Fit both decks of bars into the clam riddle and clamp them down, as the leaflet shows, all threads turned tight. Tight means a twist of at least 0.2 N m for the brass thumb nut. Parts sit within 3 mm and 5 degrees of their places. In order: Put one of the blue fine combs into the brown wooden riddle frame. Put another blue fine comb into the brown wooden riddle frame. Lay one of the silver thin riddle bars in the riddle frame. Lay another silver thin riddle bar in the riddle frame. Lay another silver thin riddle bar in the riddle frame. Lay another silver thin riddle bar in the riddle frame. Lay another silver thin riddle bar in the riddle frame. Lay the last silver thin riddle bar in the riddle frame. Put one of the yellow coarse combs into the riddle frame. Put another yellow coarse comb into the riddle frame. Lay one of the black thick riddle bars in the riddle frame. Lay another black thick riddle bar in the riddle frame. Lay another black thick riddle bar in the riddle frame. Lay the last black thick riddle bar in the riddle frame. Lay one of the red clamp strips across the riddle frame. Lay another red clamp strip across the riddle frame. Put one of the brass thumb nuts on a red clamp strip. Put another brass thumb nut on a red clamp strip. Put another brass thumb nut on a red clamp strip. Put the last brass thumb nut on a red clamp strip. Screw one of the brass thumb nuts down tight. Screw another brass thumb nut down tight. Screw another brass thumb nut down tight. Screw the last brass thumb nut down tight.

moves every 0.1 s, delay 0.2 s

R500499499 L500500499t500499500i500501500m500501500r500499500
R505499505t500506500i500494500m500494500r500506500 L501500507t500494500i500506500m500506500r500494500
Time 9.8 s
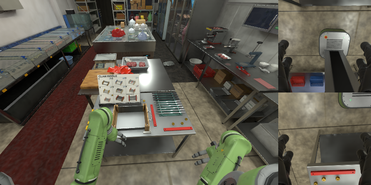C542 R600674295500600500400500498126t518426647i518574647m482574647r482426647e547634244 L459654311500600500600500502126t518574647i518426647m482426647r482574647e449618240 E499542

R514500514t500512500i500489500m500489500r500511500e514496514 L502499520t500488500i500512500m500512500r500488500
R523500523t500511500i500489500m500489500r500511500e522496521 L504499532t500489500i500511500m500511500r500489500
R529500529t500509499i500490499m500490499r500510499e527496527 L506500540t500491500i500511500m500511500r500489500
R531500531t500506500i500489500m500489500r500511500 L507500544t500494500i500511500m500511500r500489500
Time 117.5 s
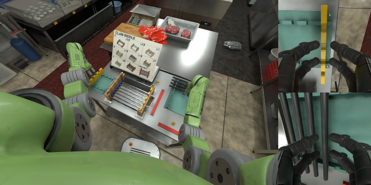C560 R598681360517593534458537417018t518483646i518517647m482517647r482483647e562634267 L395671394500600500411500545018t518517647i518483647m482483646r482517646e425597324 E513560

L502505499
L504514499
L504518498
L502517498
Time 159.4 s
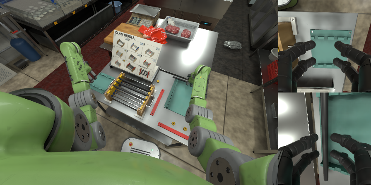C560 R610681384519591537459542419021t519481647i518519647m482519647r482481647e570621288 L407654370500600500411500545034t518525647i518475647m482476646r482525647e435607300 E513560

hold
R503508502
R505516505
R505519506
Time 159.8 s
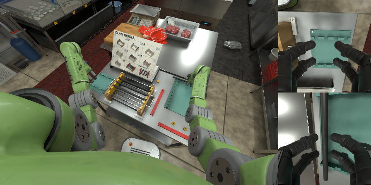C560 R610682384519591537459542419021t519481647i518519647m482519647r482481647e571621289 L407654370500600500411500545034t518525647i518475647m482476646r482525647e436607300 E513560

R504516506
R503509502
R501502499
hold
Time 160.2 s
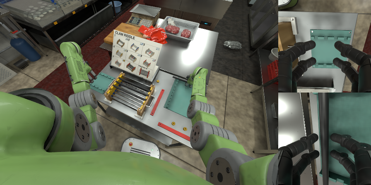C560 R612689387519591537459542419021t519481647i518519647m482519647r482481647e572618292 L407654370500600500411500545034t518525647i518475647m482476646r482525647e435607300 E513560

hold
hold
hold
Rt500505500i500495500m500494500r500506500
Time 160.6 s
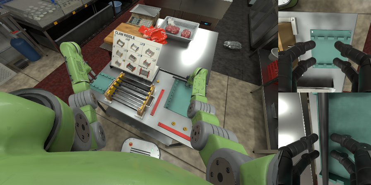C560 R612689387519591537459542419021t519481647i518519647m482519647r482481647e572618292 L407654370500600500411500545034t518525647i518475647m482476646r482525647e436607300 E513560

R500499499
Rt500502500i500498500m500498500r500502500
Rt500505498i500492497m500492497r500508497
Rt500510495i500485493m500485493r500515493
Rt500512495i500484493m500483492r500517492
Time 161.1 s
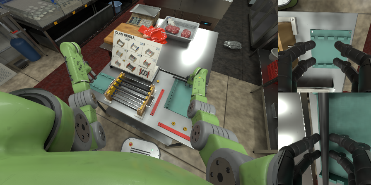C560 R612689387519591537459542419014t519485647i518515647m482515647r482485647e572618292 L407654370500600500411500545034t518525647i518475647m482476646r482525647e435607300 E513560

Rm500484493r500516493
Rt500512495i500483493m500482492r500518492
Ri500482493m500481492r500519492
hold
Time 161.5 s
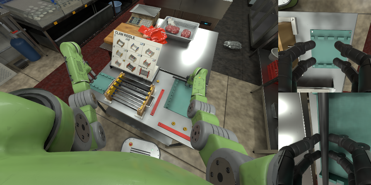C560 R612689387519591537459542419010t519487646i518513646m482513646r482487646e572618292 L407654370500600500411500545034t518525647i518475647m482476646r482525647e435607300 E513560

Rm500482492
hold
Ri500484492m500483492r500517492
hold
Rt500511495i500485493m500484493r500516493
hold
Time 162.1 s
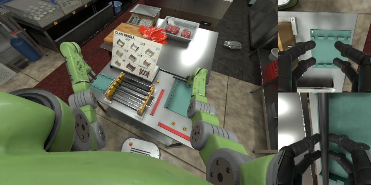C560 R612689387519591537459542419010t519487646i518513646m482513646r482487646e572618292 L407654370500600500411500545034t518525647i518475647m482476646r482525647e435607300 E513560

Ri500484493m500483492r500517492
hold
R500496498
R499486498
R494476497
R478473492
R463475486
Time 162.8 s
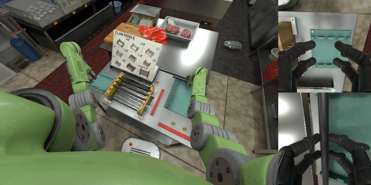C560 R612687387519591537459542419010t519487646i518513645m482513646r482487646e572618292 L407654370500600500411500545034t518525647i518475647m482476646r482525647e435607300 E513560

R454476484
R451476484499500501500
R452478484
R452478484498500501500
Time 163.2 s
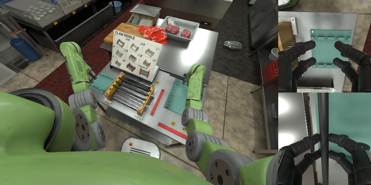C560 R598676382519591538459542419010t519487646i518513645m482513646r482487646e564625284 L407654370500600500411500545034t518525647i518475647m482476646r482525647e435607300 E513560

R451479484
R451480483
R450482482498500501500
R449485483
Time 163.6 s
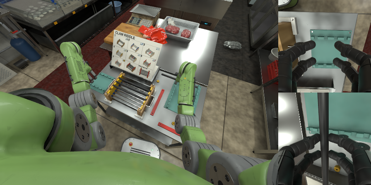C560 R577666375519591537459541419010t519487646i518513645m482513646r482487646e556628278 L407654370500600500411500545034t518525647i518475647m482476646r482525647e436607300 E513560

R448488483
R448491482499500501500
R448494482498500501500
R448496482
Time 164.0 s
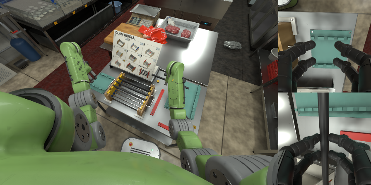C560 R556660368518592536459540418010t519487646i518513645m482513646r482487646e548629274 L407654370500600500411500545034t518525647i518475647m482476646r482525647e436607300 E513560

R448498482499500501500
R448500482499500501500
R448502482498500501500
R448504482
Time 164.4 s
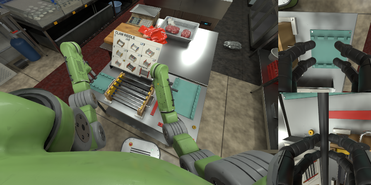C560 R533658361518592534458539418010t519487646i518513645m482513646r482487646e541629270 L407654370500600500411500545034t518525647i518475647m482476646r482525647e436607300 E513560

R448506482
R449506482499500501500
R449505481
R449505482499499502500
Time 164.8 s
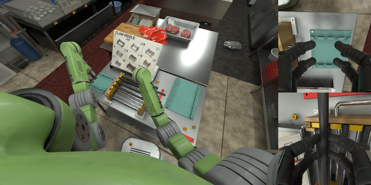C560 R510660354517593533458537417010t519487646i518513645m482513646r482487646e533629269 L407654370500600500411500545034t518525647i518475647m482476646r482525647e436607300 E513560

R449506482
R452507483499500501500
R461507485
R471505489
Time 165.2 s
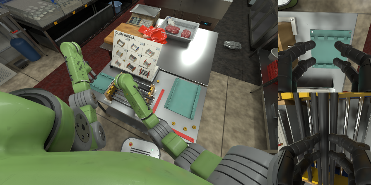C560 R488663346516593532458535417010t519487646i518513645m482513646r482487646e523627269 L407654370500600500411500545034t518525647i518475647m482476646r482525647e436607300 E513560

R485502494
R497500497
hold
R502499499500499501500
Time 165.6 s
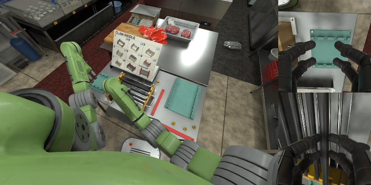C560 R475665342517594531457535417010t519487646i518513645m482513646r482487646e517625269 L407654370500600500411500545034t518525647i518475647m482476646r482525647e437607300 E513560

R501499499
hold
R500500499
R501505499
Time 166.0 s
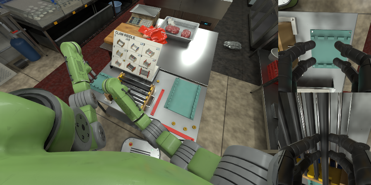C560 R474665342515594531458534416010t519487646i518513645m482513646r482487646e517626269 L407654370500600500411500545034t518525647i518475647m482476646r482525647e436607300 E513560

R501510499
R501511498t500512495m500483493r500518492
R501510498
R501509499
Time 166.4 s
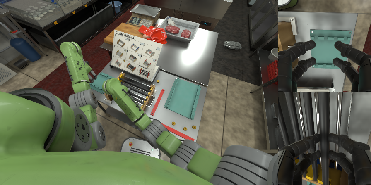C560 R475669342516594531458534416010t519487646i518513645m482513646r482487646e518627268 L407654370500600500411500545034t518525647i518475647m482476646r482525647e436607300 E513560

R501509499
hold
hold
hold
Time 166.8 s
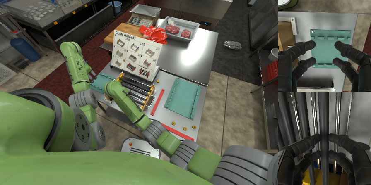C560 R475673342516594531458534416010t519487646i518513646m482513646r482487646e518628268 L407654370500600500411500545034t518525647i518475647m482476646r482525647e436607300 E513560

R501499499t500508496i500488495m500488495r500513494
Rt500503499i500496499m500496499r500505499
Rt500499500i500501500m500501500r500499500
Rt500499500i500501500m500501500r500499500
Rt500498500i500501500m500501500r500498500
Rt500498500i500502500m500502500r500498500
